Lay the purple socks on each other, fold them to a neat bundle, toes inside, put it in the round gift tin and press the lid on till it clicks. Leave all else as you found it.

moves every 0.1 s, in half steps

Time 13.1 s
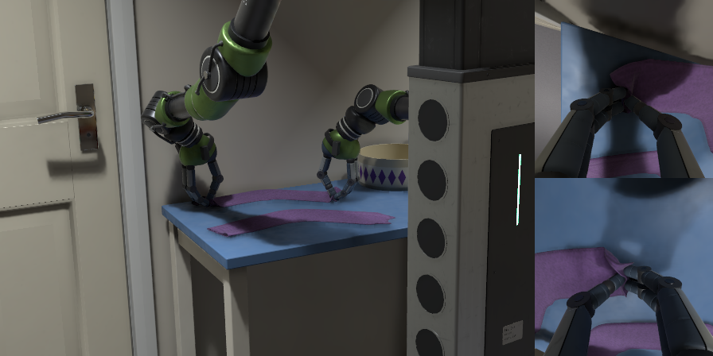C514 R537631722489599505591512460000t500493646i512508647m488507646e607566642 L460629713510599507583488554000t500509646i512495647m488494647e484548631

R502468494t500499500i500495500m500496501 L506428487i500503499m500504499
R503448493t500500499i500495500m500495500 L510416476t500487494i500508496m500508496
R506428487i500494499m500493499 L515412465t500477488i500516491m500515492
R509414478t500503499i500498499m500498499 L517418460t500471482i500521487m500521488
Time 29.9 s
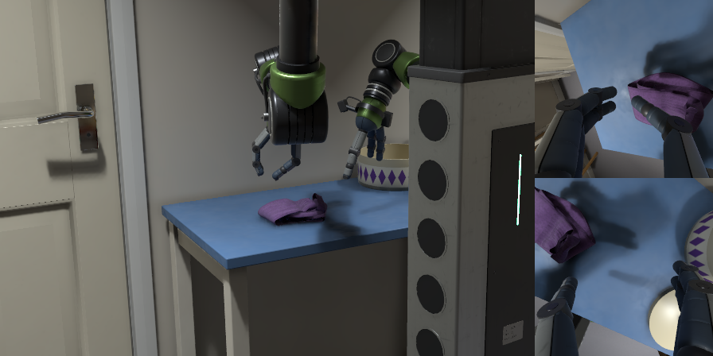C514 R548609700484597519549491587126t500425646i512574646m488574647e613566632 L495609693463593505593536506020t500519646i512482647m488482647e512564604

R372518454501450498500 L350480525513504471500
R372518454501450498500 L350480525514502471500
R374518455501450498500 L350480525514502473500
R381516458498452499500 L353480524514502473500
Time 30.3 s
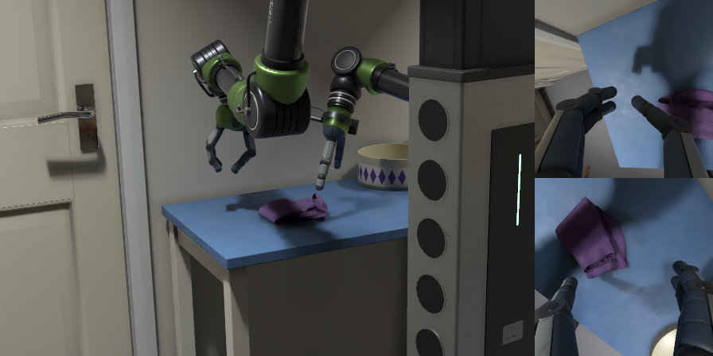C514 R527612693481597515523490597126t500425646i512574646m488574647e606566642 L472606697479597512598520506020t500519646i512482647m488482647e503562610

R397514462498458499500 L360482523511500474500
R419510470500468500500 L381484519509500478500
R450506479500480500500 L421488512506500485500
hold
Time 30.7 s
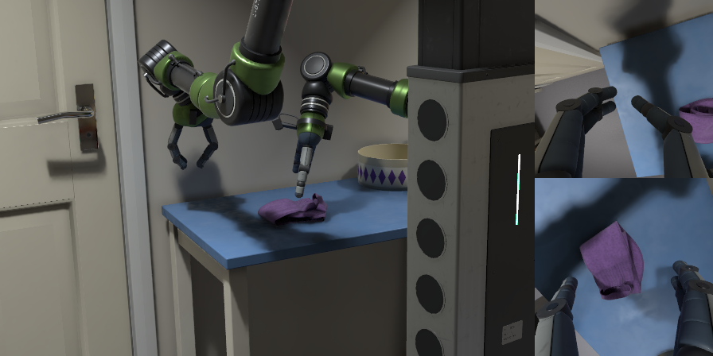C514 R515614689479597511506490599126t500425646i512574646m488574647e597566649 L454604701491598517599508507020t500519646i512482647m488482647e491557618

hold
hold
hold
hold
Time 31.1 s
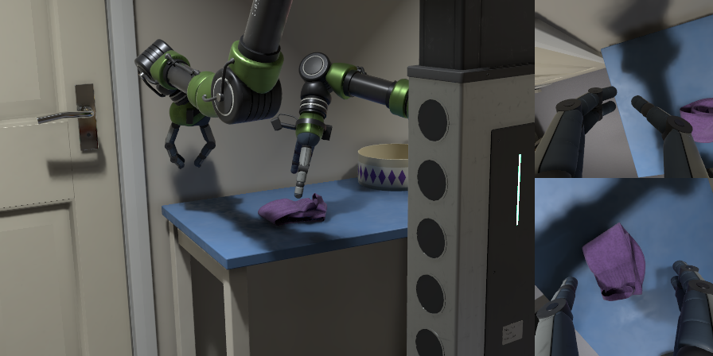C514 R514614688479597511505490599126t500425646i512574646m488574647e597565649 L454604701491598518599508507020t500519646i512482647m488482647e489556619

hold
L502500501
R502498501 L502500501
hold
hold
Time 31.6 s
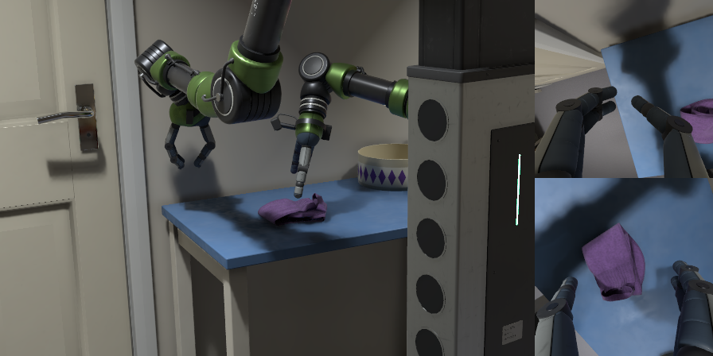C514 R514614689479597511505490599126t500425646i512574646m488574647e597565649 L453604701491598517599508507020t500519646i512482647m488482647e489556619

hold
R493522497496496489500
R485542494493492482500
R478562491488488473500
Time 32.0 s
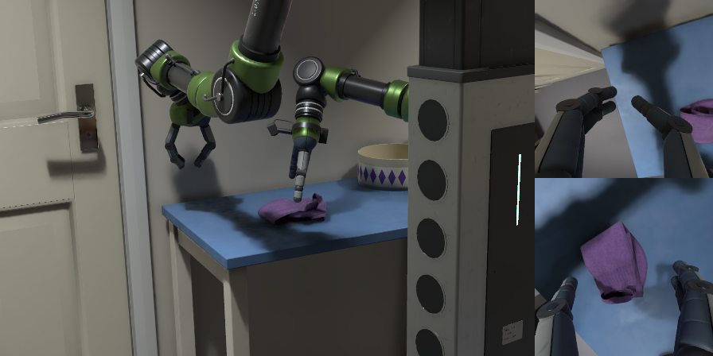C514 R513618688484598508502492600126t500425646i512574646m488574647e594565651 L454604701491598517599508507020t500519646i512482647m488482647e489556619

R478568491488486471500
R483564493491488476500
R492556494492492483500
R496544494494494489500
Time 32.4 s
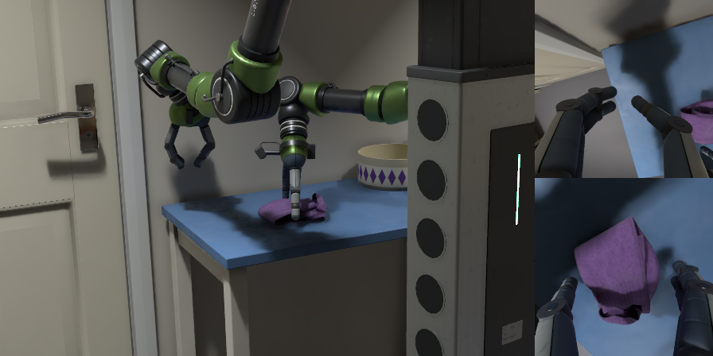C514 R511628687497600502496498600126t500425646i512574646m488574647e584562656 L453604701491598517599508507020t500519646i512482647m488482647e489556619

R500534496495496491500
R499522497
hold
hold
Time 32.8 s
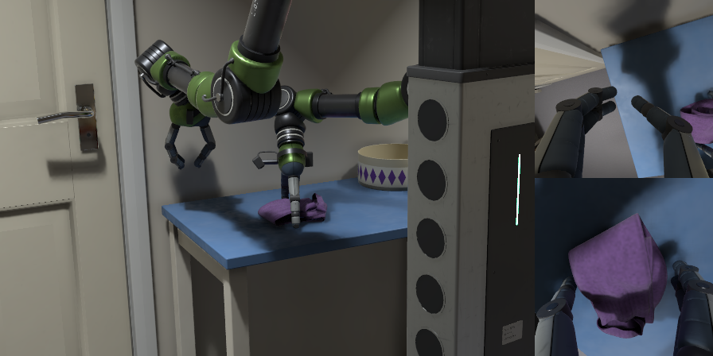C514 R510632687500600500494500600126t500425646i512574646m488574647e581561658 L453604701491598517599508507020t500519646i512482647m488482647e489556619

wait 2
Rt500505500i500494500m500495500
hold
Rt500505500i500495500m500495500
Rt500505500i500495500m500495500
Rt500505500i500495500m500495500
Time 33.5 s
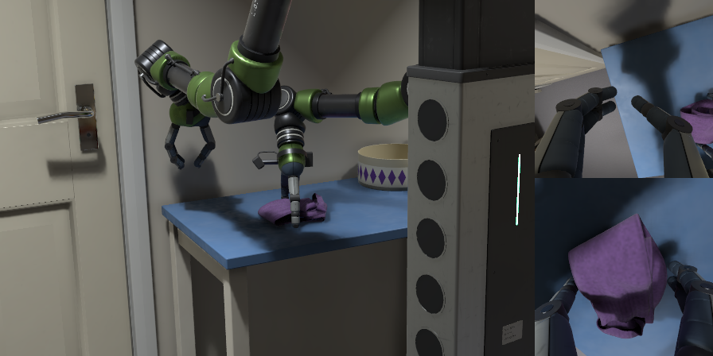C514 R510632687500600500494500600120t500430646i512568647m488569647e581561658 L453604701491598517599508507020t500519646i512482647m488482647e489556619

Rt500505500i500495500m500495500
Rt500505500i500495500m500495500
Rt500505500i500494500m500495500
Rt500505500i500494500m500495500
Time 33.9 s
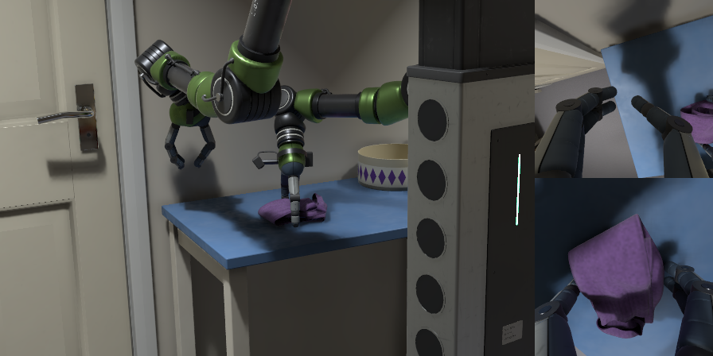C514 R510632687500600500494500600107t500437646i512561646m488563646e581561658 L453604701491598517599508507020t500519646i512482647m488482647e489556619

Rt500505500i500494500m500494500
R503500499t500505500i500494500m500494500
Rt500505500i500494500m500494500
Rt500505500i500493501m500494501
Rt500505500i500493501m500493501
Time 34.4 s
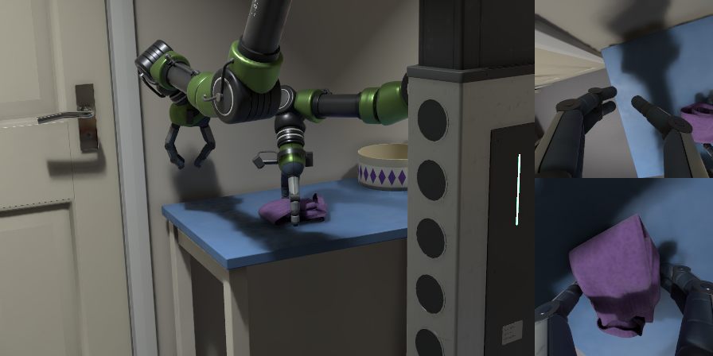C514 R510632687500600500494500600095t500444645i512555646m488557646e581561658 L453604701491598517599508507020t500519646i512482647m488482647e489556619

Rt500505500i500493501
Rt500505500
Rt500505500i500495500m500495500
Rt500505500i500495500m500495500
Rt500505500i500495500m500495500
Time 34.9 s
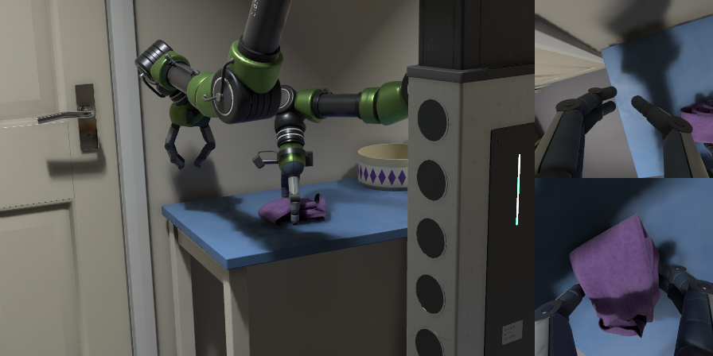C514 R510632687500600500494500600083t500451645i512550646m488552646e581561658 L453604701491598517599508507020t500519646i512482647m488482647e489556619

Rt500505500i500495500m500495500
Rt500505500i500494500m500494500
Rt500505500
Rt500505500i500494500m500494500
Rt500505500i500494500m500494500
Rt500505500m500494500
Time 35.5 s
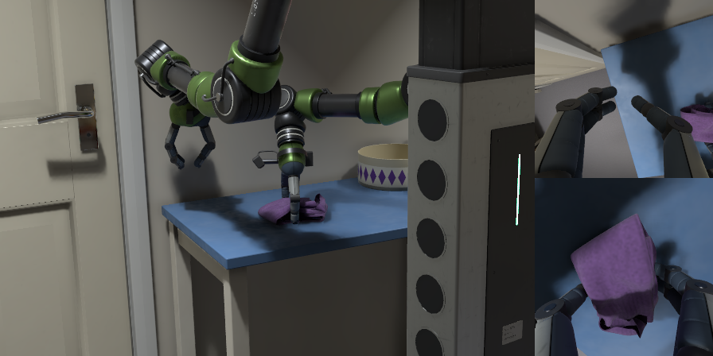C514 R510632687500600500494500600069t500457645i512543646m488545646e581561658 L453604701491598517599508507020t500519646i512482647m488482647e489556619

Rt500505500i500495500m500494500
Rt500505500i500495500m500494500
Rt500505500i500495500
Rt500505500i500495500m500495500
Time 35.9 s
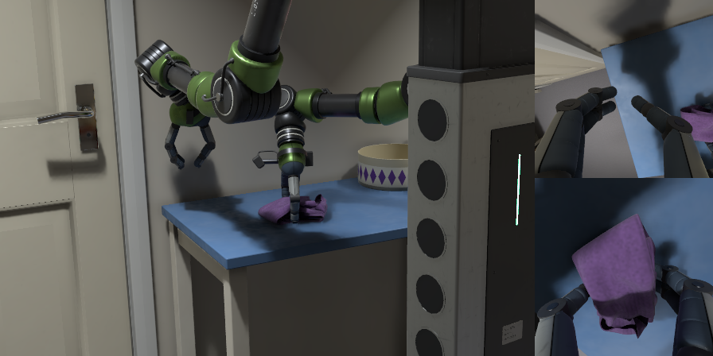C514 R510632687500600500494500600061t500461645i512540646m488541646e581561658 L453604701491598517599508507020t500519646i512482647m488482647e489556619

Rt500505500i500495500m500495500
Rt500505500i500495500m500495500
Rt500505500i500495500m500495500
Rt500505500i500495500m500495500
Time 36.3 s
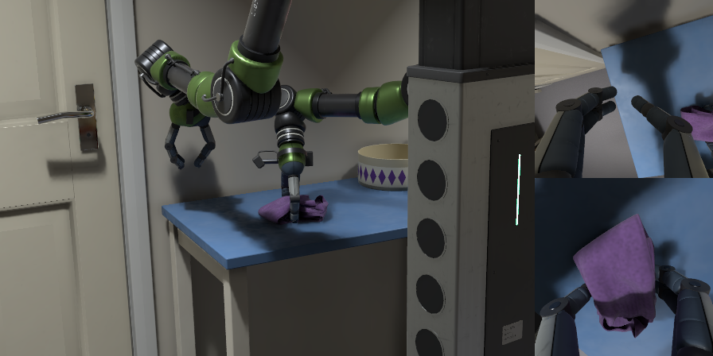C514 R510632687500600500494500600054t500465645i512535646m488536646e581561658 L453604701491598517599508507020t500519646i512482647m488482647e489556619

Rt500505500i500495500
Rt500505500m500495500
Rt500505500i500495500
Rt500505500m500495500
Rt500505500i500495500
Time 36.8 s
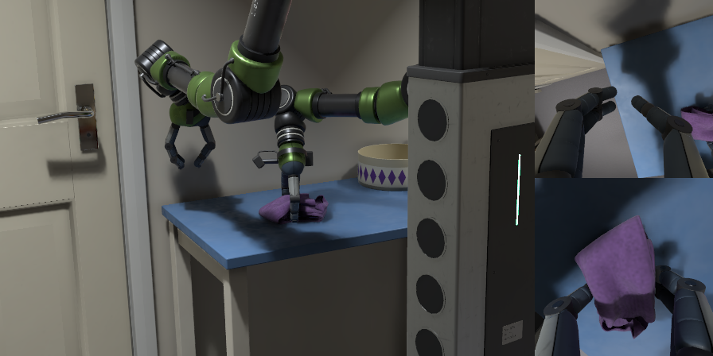C514 R510632687500600500494500600045t500469646i512531646m488532646e581561658 L453604701491598517599508507020t500519646i512482647m488482647e489556619

Rt500505500m500496500
Rt500505500i500496500m500496500
Rt500505500i500496500m500496500
Rt500505500i500496500m500496500
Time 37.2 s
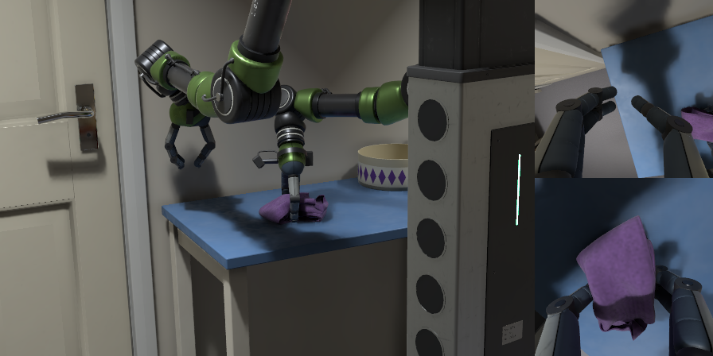C514 R510632687500600499494501600039t500471646i512527646m488528646e581561658 L453604701491598517599508507020t500519646i512482647m488482647e489556619

Rt500506499i500495500m500496500
Rm500496500
Rt500506500i500495500m500496500
Rm500496500
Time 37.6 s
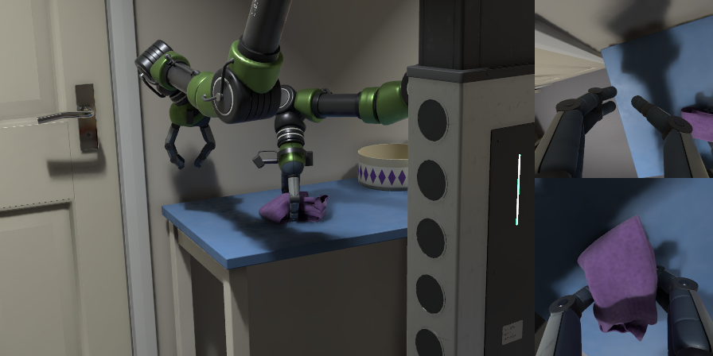C514 R510632687500600500494500600031t500475645i512523646m488524646e581561658 L453604701491598517599508507020t500519646i512482647m488482647e489556619

Rt500504500i500495500m500496500
Rt500505500i500495500m500496500
Rt500505500i500495500m500496500
Rt500505500i500495500m500496500
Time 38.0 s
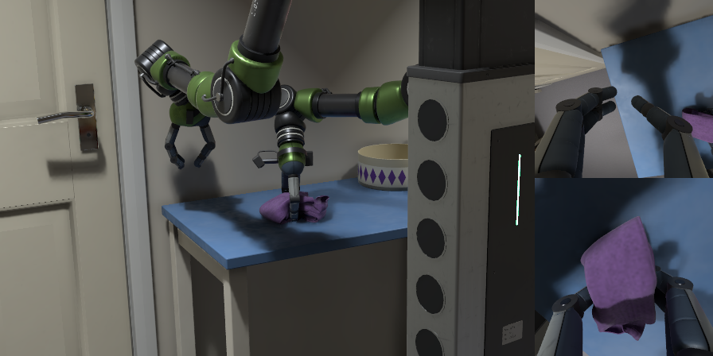C514 R510632687500600499494501600024t500478646i512519647m488520646e581561658 L453604701491598518599508507020t500519646i512482647m488482647e489556619

R503498503503500503500t500506500i500495500m500495500
R505486504505500509500t500506500i500494500m500495500
R507472505509500515500t500506500i500494500m500495500
R510454507512500523500t500507499i500494499m500495500
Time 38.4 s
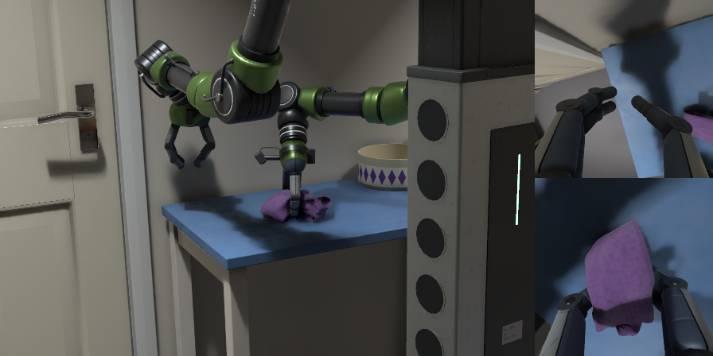C514 R511629688495600502494498600016t500482646i512515647m488515647e583562657 L453604701491598517599508507020t500519646i512482647m488482647e489556619

R513442506514500528500t500507499i500493499m500495500
R515432506517500531500t500507499i500493499m500494500
R513440506514500528500t500502499i500493499m500494499
R509460504509500519500i500497499m500493499
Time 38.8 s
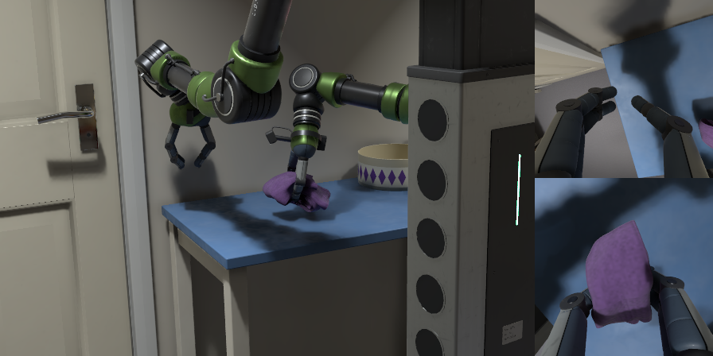C514 R512620689480597510495489599012t500483647i512513648m488512648e593565652 L454604701491598517599508507020t500519646i512482647m488482647e489556619

Rm500492499
R502492501503500503500
Rm500492499
Rt500503499m500492499
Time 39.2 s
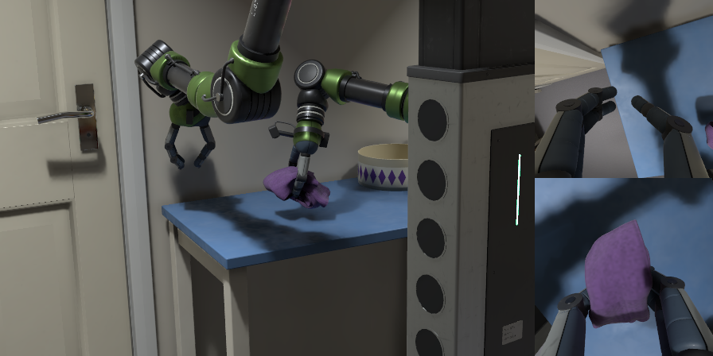C514 R513618689477597512496487599012t500482647i512513648m488509648e595565650 L453604701491598517599508507020t500519646i512482647m488482647e489556619

Ri500497499m500496499
Rt500514495i500489496m500489495
Rt500524489i500482492m500482490
R501500498t500530483i500477488m500476486
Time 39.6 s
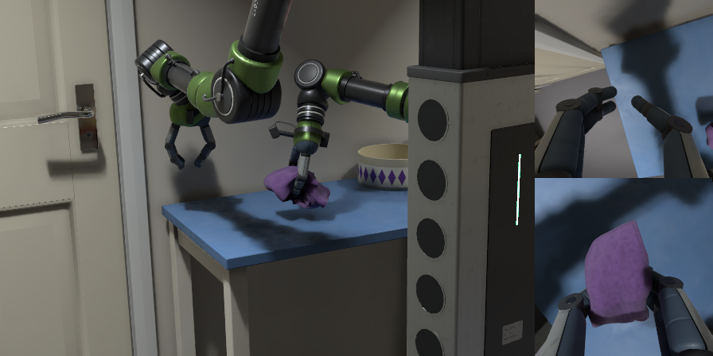C514 R513618689477597512496487599008t500484646i512510647m488508648e595565650 L454604701491598517599508507020t500519646i512482647m488482647e489556619

R502500496t500529484
Rt500528485i500479490
hold
hold
Rm500477488
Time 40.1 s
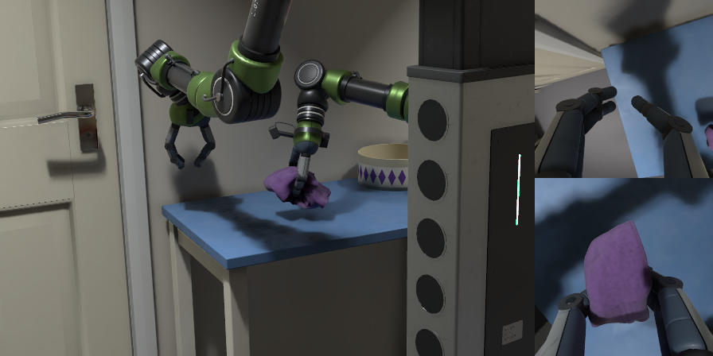C514 R513618689477597512496487599006t500485645i512509646m488508647e595565650 L453604701491598517599508507020t500519646i512482647m488482647e489556619

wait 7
R514490513509488504500
R528480525520478509500
R539472536532468512500
R544470540537464511500
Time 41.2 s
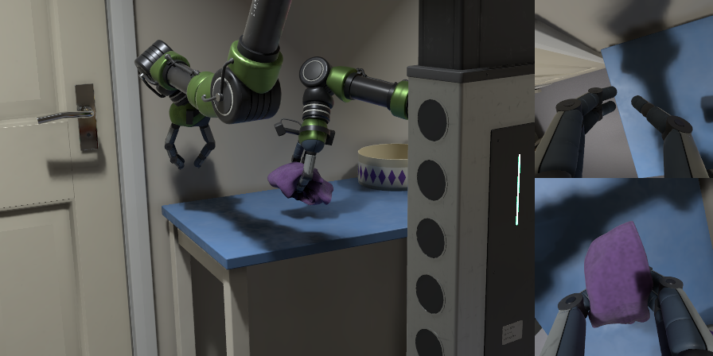C514 R515616692473595518487478597006t500485645i512509646m488508647e598566648 L453604701491598517599508507020t500519646i512482647m488482647e489556619

R545472541537462509500
R546474544536462507500
R548478546534460506500
R550480550533460503500
